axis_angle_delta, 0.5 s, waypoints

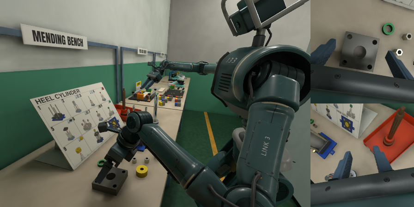R 548 -267 235, 50 51 -70, 71 -70 0, 46. L 488 299 69, 50 -1 -87, 0 -100 0, 107. Base. Camera 255 674 430, 22 -93 -30, -97 -24 5

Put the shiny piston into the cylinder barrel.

right position: -8.9 4.5 0.4; rotation: -0.68 0.71 0.16 5.8
left position: 0.0 0.0 0.0
base: 0.0 0.0 0.0
